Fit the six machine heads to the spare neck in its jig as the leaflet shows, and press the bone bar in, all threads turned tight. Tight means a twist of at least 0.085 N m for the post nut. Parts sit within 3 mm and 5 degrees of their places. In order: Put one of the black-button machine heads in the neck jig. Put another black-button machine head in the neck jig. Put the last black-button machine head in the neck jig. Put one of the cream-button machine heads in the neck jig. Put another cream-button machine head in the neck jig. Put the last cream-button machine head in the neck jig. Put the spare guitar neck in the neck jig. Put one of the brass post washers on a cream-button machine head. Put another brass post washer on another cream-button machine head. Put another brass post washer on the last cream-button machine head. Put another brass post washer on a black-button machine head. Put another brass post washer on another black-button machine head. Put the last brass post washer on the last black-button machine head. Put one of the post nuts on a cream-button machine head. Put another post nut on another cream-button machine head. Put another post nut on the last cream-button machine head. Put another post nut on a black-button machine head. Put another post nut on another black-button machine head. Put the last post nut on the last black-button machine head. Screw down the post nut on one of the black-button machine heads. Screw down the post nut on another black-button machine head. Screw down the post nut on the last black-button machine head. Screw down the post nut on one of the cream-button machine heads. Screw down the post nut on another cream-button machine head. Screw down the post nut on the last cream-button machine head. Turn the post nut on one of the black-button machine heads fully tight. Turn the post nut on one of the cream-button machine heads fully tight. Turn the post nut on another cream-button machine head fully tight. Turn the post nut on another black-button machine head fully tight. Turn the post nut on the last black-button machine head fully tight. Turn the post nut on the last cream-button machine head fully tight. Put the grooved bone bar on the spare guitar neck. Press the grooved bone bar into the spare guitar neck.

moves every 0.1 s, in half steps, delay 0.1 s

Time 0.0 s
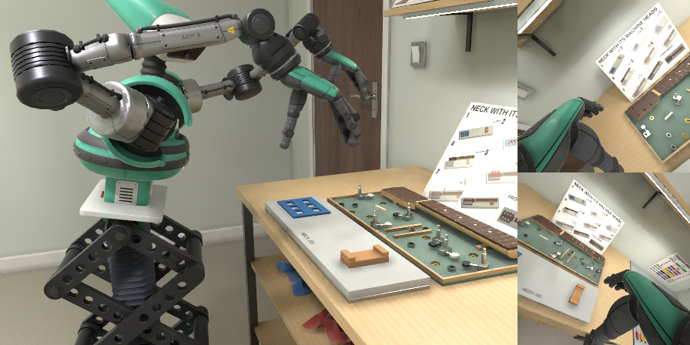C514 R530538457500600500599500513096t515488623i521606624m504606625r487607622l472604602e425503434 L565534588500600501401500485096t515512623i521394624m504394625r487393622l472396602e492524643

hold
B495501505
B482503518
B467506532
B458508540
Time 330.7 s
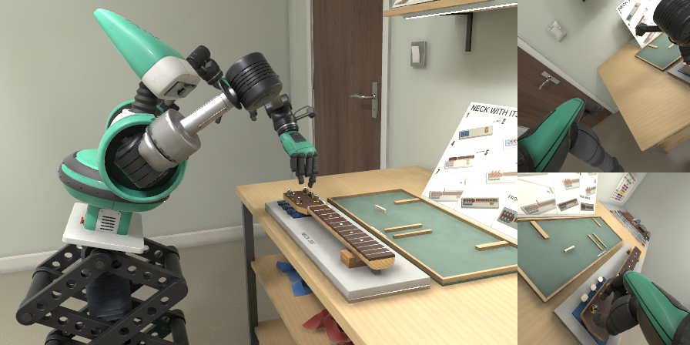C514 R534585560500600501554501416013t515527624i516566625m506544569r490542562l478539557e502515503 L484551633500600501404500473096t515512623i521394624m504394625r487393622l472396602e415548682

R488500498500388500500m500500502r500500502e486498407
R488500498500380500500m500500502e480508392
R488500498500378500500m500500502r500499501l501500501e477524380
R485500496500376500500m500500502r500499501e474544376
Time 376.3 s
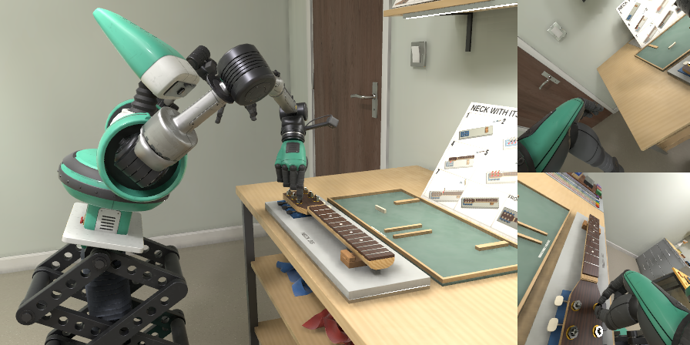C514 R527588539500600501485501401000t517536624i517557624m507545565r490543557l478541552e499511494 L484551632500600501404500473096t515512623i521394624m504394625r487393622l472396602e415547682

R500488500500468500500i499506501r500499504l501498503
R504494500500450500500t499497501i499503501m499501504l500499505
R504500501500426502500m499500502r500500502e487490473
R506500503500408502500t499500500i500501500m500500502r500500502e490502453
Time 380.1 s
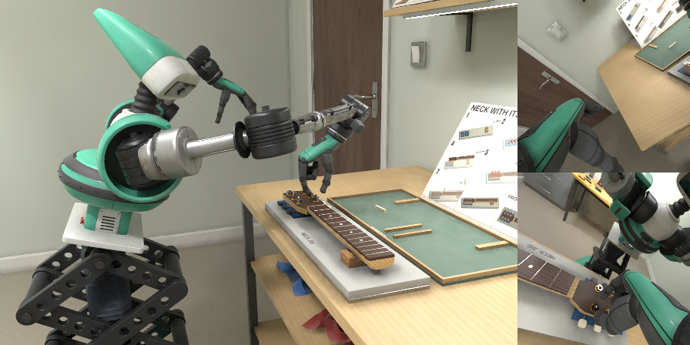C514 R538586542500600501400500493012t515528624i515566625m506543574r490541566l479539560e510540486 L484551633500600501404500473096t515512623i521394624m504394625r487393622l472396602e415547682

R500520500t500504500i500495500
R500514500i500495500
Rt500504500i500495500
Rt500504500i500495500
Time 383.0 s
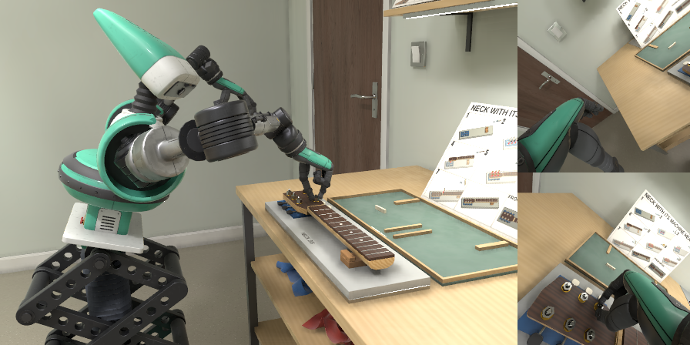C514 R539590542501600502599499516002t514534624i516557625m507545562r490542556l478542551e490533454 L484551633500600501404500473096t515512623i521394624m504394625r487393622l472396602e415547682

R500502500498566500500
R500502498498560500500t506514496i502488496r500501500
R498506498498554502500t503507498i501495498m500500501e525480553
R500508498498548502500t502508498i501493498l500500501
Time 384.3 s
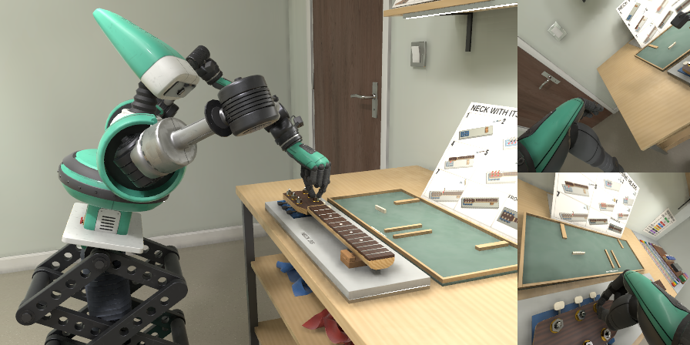C514 R539589542502600501585499448000t512537623i517552624m507545563r490543556l478542551e500524473 L484551633500600501404500473096t515512623i521394624m504394625r487393622l472396602e415547682

R498504500t500499500i500502500
R498492500t501498500i500503500
R498476500500498502500t501497500i500504500
R497456506500488502500t501493500i499508500m500500502r500499502l500499501e487482494
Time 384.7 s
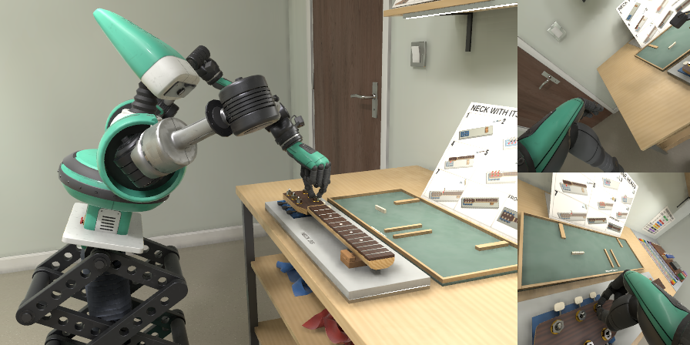C514 R539588542501600501585500447000t512535623i517555624m507545563r490543556l478542551e500524473 L484551633500600501404500473096t515512623i521394624m504394625r487393622l472396602e415548682

R494448517498474502500t502494500i499509501m500499505r500498504l500498504
R490460533498454500500t502495501i498508502m500499504r500499503l500499503
R487482542500440500500i499504501m500498505r500499507l501498503
R489498538500446500500i499502500m500498504r500499505l501499504
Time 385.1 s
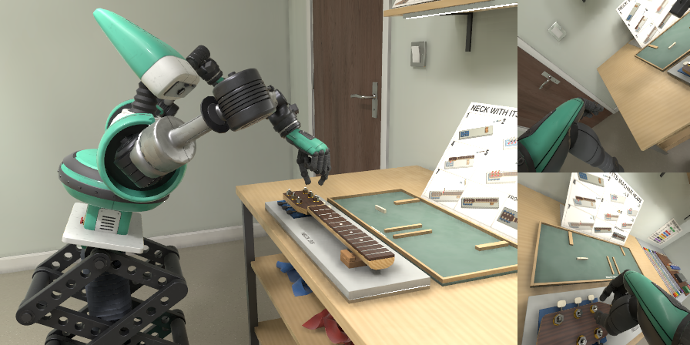C514 R538580545500600500592500462010t514529624i516564625m507544567r490541560l478540554e498521472 L484551632500600501404501473096t515512623i521394624m504394625r487393622l472396602e415547682

R491500527502460500500m500499504r500499505e495504489
Rl500501503
R497498504500492500500m500501502l500500502
hold
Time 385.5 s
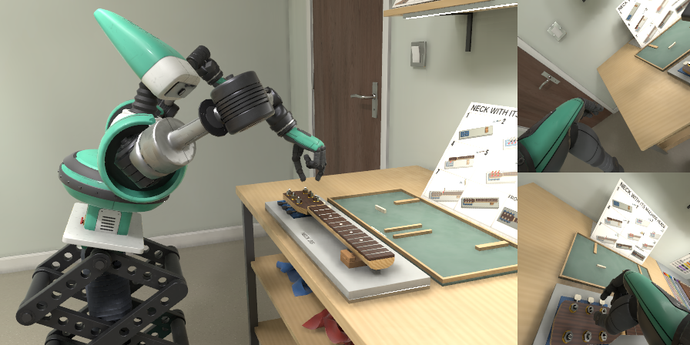C514 R536580551500600501599500490011t514528624i515566625m507542572r490540565l479539558e497522469 L484551632500600501404500473096t515512623i521394624m504394625r487393622l472396602e415548682

Rm499501502
hold
R501500496502496500500
R503500492500488500500
R506500481500474500500
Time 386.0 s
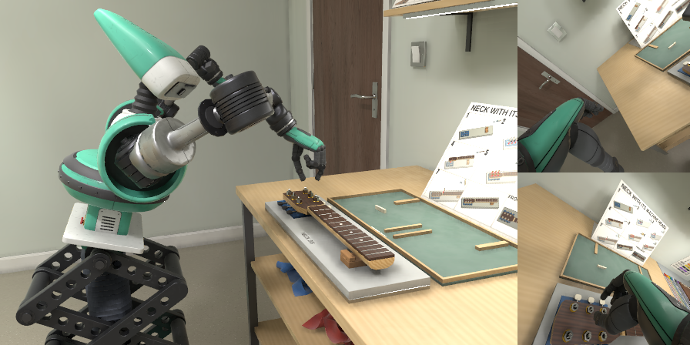C514 R536579551500600501600500491012t514528624i515566625m506543574r490540566l478539560e497523469 L484551633500600501404500473096t515512623i521394624m504394625r487393622l472396602e415548682

R508502471500458500500
R512508464500450500500
R510520465500450500500
R509526473500460500500
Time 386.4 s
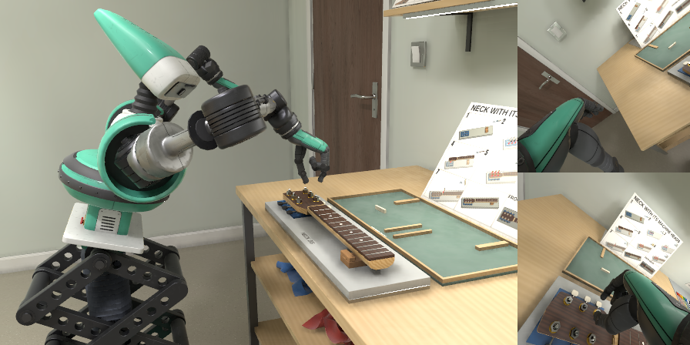C514 R538581545500600500598500521012t514528624i515566625m506543574r490540566l478539560e491531455 L484551632500600501404500473096t515512623i521394624m504394625r487393622l472396602e415548682

R504524483500474500500
R501516492
Re495500495
hold
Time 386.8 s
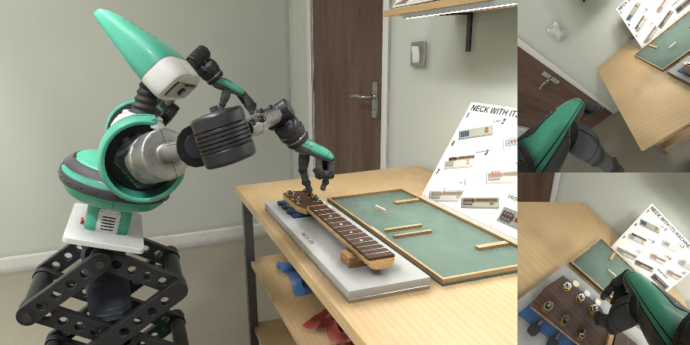C514 R539585542501600500593499536012t514528624i515566625m506543574r490540566l478539560e489535452 L484551632500600501404500473096t515512623i521394624m504394625r487393622l472396602e415548682

hold
hold
R500504502
R500508502
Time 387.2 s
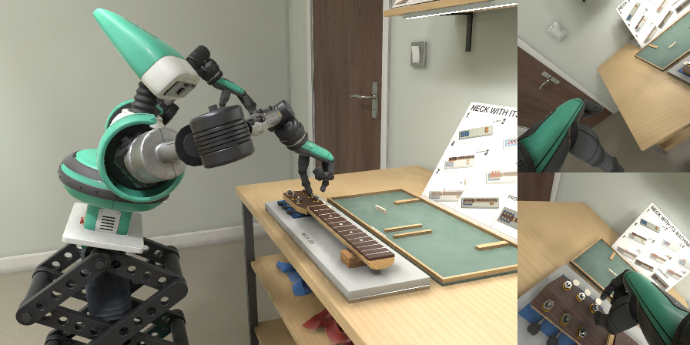C514 R539585542500600500593499536012t514528624i515566625m506543574r490540566l478539560e489534451 L484551632500600501404500473096t515512623i521394624m504394625r487393622l472396602e415547682

R500516500
R500522500500498500500t501503500i500498500
R500522500t501505500i500496500
R500514500t500505500
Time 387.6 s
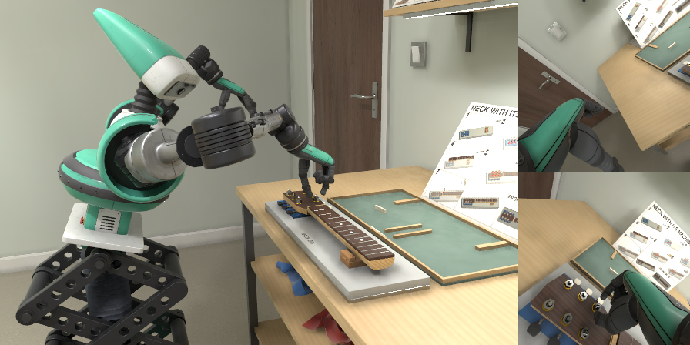C514 R539589542500600500593500536010t515529624i515565625m506543574r490540566l478539560e489536452 L484551633500600501404500473096t515512623i521394624m504394625r487393622l472396602e415547682

R500506498t500505500i500496500
Rt500499500i500496500
Rt500499500i500496500
Ri500496500
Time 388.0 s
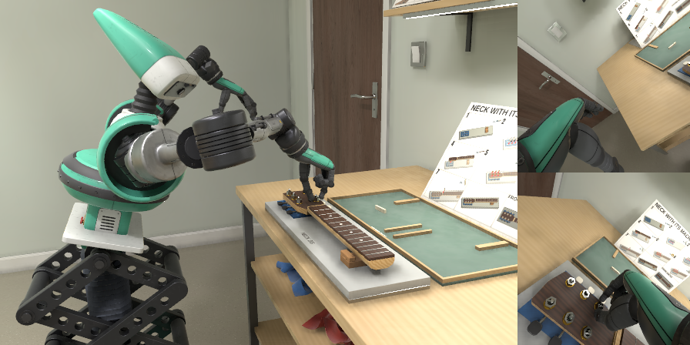C514 R539590542500600500593500536005t515532625i516561625m506543574r490540566l478539560e489536451 L484551633500600501404500473096t515512623i521394624m504394625r487393622l472396602e415547682

Ri501495500
Rt500502500i500499500
Rt501507498i501495498m500500499r500500499l501500499
R498500500t501512497i502490496m500500497r500500497l501500497
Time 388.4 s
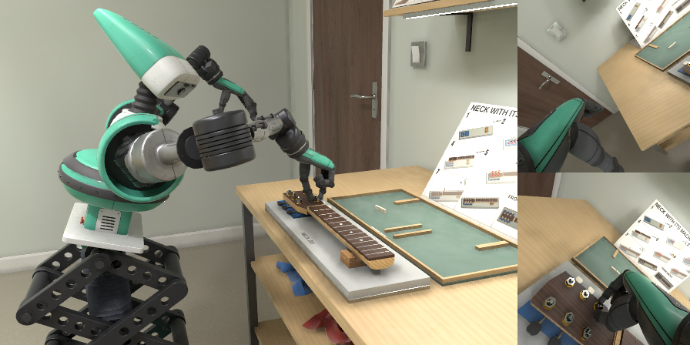C514 R539590542500600500593500536004t515532625i516558626m506543574r490540566l479539559e489536451 L484551633500600501404500473096t515512623i521394624m504394625r487393622l472396602e415547682

Rt501514496i502488495
Rt501512496m500500497r500500497l501500497
Rt501513496i502488496m500500497r500500497l501501497
Rm500500497
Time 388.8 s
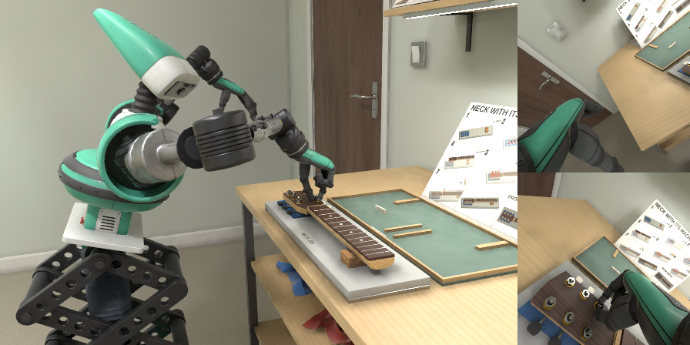C514 R539590542500600500593500536002t515533624i516557625m506544570r490540562l479539556e489536451 L484551632500600501404500473096t515512623i521394624m504394625r487393622l472396602e415547682

R498498500m500500497r500500497l500500498
Rm500500497r500501497l500500498
hold
R498500502502508500500m500500497r500501498l500501498
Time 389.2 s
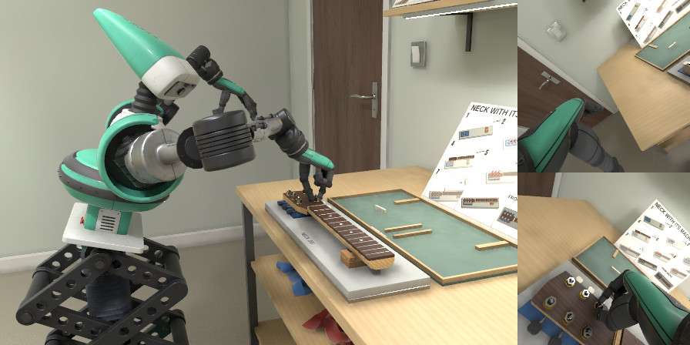C514 R539590542500600500593500536002t515534624i517558625m506544567r490541559l479540553e489536451 L484551632500600501404500473096t515512623i521394624m504394625r487393622l472396602e415547682

R498500500502522500500
R498500500500534500500i501487495m500500497r500501498l500501499
R498500502498538500500e517474526
R498498500500540500500i501488496m500501498r500501499l500501499
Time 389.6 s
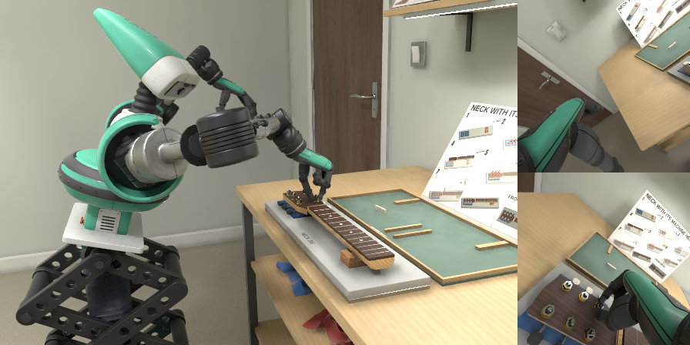C514 R539590542500600501598499521002t514534624i516558625m506544564r490541557l478541552e491535453 L484551632500600501404500473096t515512623i521394624m504394625r487393622l472396602e415547682

R500498498500540500500
R500498498500538500500t505511497r499501499
R500500500498538500500
R498500500498538500500
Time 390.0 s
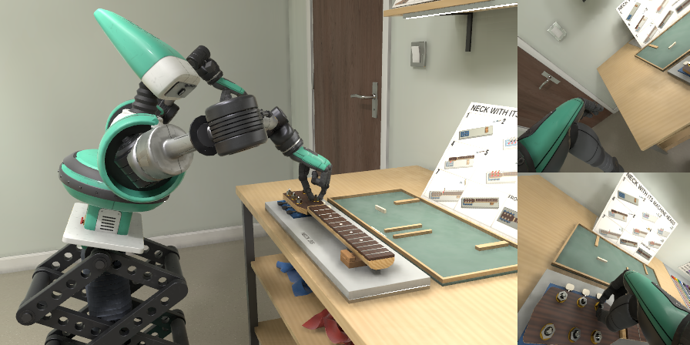C514 R539590542501600501600500494002t512534624i516558625m506545563r490542556l478541551e494531459 L484551633500600501404500473096t515512623i521394624m504394625r487393622l472396602e415548682

R498500498500538500500
R498500498500538500500e514480534
R498500498500540500500
R498498500498532500500
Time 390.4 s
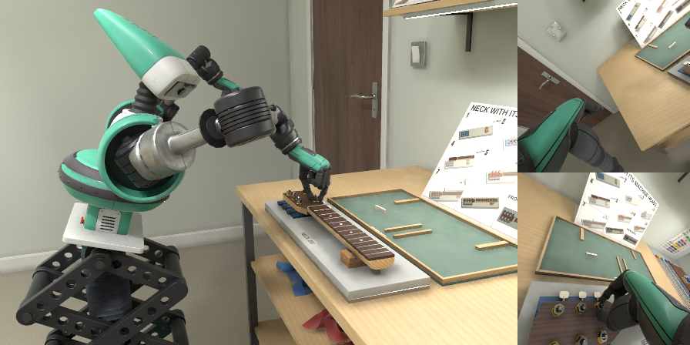C514 R539590542501600501595500468003t512534624i516558626m506545563r490542556l478541551e498528466 L484551632500600501404500473096t515512623i521394624m504394625r487393622l472396602e415548682

Rt507512496r500501500
hold
hold
R498500498500512500500
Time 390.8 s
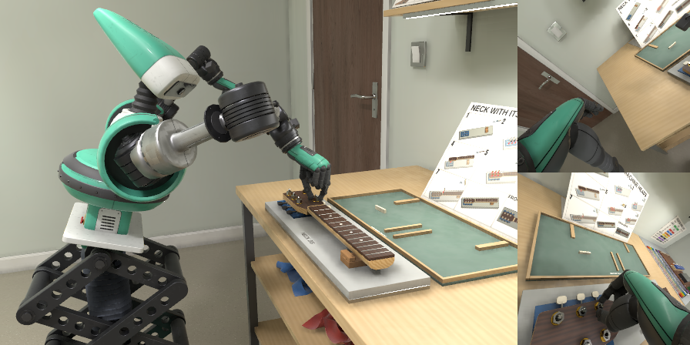C514 R539590542500600500591500458003t512534624i516558626m506545563r490543556l478541551e500527470 L484551633500600501404500473096t515512623i521394624m504394625r487393622l472396602e415547682

R498500500500524500500
R498500500500528500500
R498498500500526500500
hold
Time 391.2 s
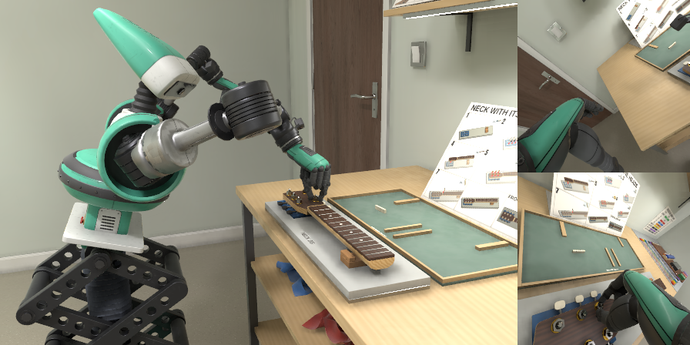C514 R539590542500600500584500445003t512534624i516558626m506545563r490543556l478541551e501526473 L484551633500600501404500473096t515512623i521394624m504394625r487393622l472396602e415547682

Rt508512497
hold
R502500504502500500500
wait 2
R502498504500502500500t503506499i501493498
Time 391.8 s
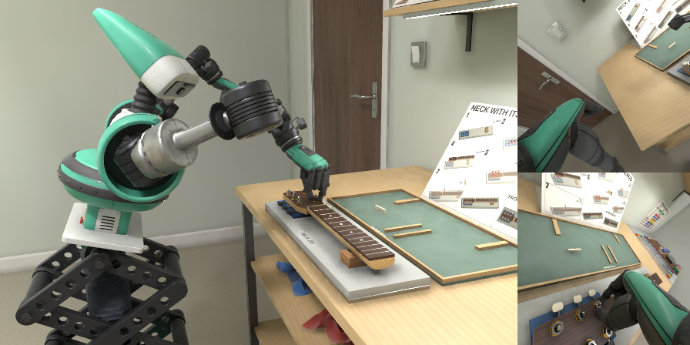C514 R538590541500600501581500441002t515534624i516558626m506545563r490543556l478541551e502526474 L484551632500600501404501473096t515512623i521394624m504394625r487393622l472396602e415547682

R502498504500504500500t500501500i500500501
Rt500499500i500501500
R502498504t501499500i500501500
R502488502t502498500i500501499
